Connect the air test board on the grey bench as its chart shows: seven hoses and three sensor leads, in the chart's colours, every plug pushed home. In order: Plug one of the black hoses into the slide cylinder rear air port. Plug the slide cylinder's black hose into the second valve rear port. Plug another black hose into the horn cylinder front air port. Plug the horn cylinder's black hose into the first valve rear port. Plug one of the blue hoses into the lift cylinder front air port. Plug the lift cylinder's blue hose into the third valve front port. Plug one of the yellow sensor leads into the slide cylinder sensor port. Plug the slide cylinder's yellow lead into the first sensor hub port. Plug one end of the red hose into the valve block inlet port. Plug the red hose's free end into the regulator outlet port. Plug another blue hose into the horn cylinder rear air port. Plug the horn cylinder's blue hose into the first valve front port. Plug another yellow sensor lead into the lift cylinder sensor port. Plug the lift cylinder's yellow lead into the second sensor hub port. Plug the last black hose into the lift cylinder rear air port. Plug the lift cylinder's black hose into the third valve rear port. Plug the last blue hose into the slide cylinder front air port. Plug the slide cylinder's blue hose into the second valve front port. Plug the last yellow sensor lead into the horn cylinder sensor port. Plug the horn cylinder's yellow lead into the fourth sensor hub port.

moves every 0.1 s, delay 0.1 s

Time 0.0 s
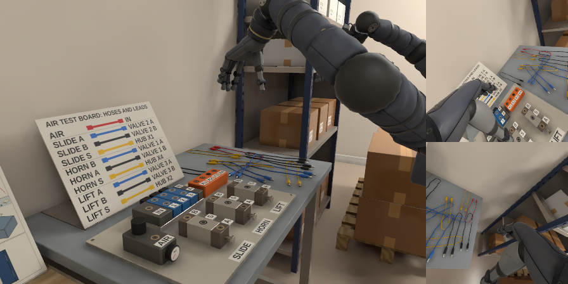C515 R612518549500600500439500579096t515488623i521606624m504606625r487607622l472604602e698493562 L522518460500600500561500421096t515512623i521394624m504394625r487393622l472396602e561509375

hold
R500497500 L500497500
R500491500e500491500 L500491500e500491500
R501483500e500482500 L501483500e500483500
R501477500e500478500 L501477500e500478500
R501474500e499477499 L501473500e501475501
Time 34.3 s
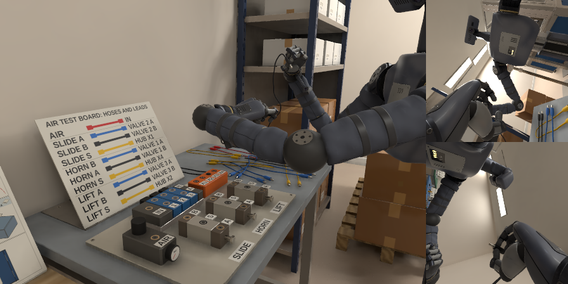C515 R564504527433505426554436446000t518536606i519556607m507545563r490543556l478542551e627577571 L542550490553552567424564511013t518473606i517433607m506457574r491460566l479461560e550547410

R484536467500482500500
R485538469501483500500
R485540471501484500500 L500500500
R486542473500484500500e487506480
R487543475500484500500 L500500500
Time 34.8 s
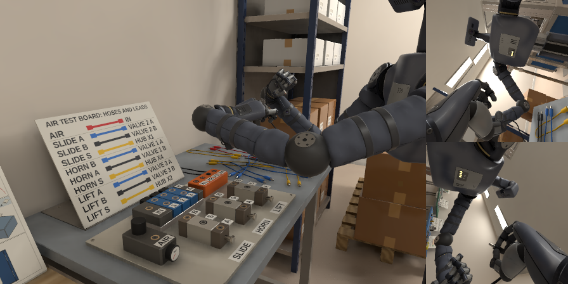C515 R556525509461505408569436467000t518536606i519556607m507545563r490543556l478542551e617583557 L542549488553552567424564510013t518473606i517433607m506457574r491460566l479461560e550548406

R487543476501484500500
R487542476501485500500
R488537478501487499500
R491529483501490500500
R496515491501494500500
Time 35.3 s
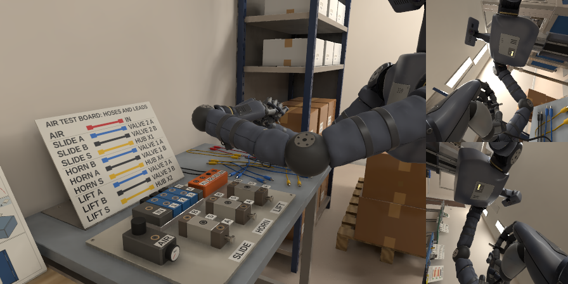C515 R550547496488504401576435488000t518536606i519556607m507545563r490543556l478542551e608585545 L542550488553552567424564510013t518473606i517433607m506457574r491460566l479461560e550548406

R499504498
hold
hold
hold
L508498506499500502500
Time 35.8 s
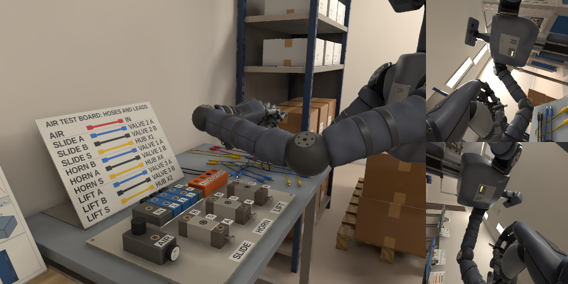C515 R550550495492505400576436491000t518536606i519556607m507545563r490543556l478542551e606584543 L542549488553552567424564510013t518473606i517433607m506457574r491460566l479461560e550548406

L516497513499500504500e499498499
R501500500 L517497519500500504500e499497503
Rt501517490 L514497521500500503500
L509498520500500502500
L503499516
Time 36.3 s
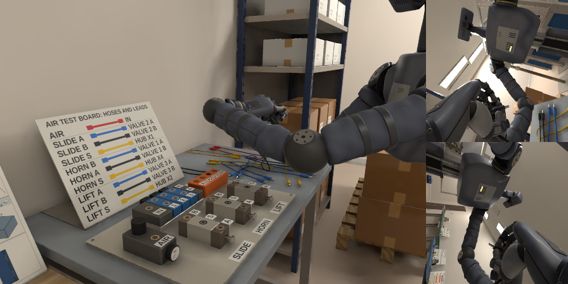C515 R550550495492505400576436490000t518536606i519556607m507545563r490543556l478542551e606584543 L549548496550556566420560510013t518473606i517433607m506457574r491460566l479461560e550547408

L501500508
L500500502
Lt500496500i500504500
hold
Lt500496500i501504500
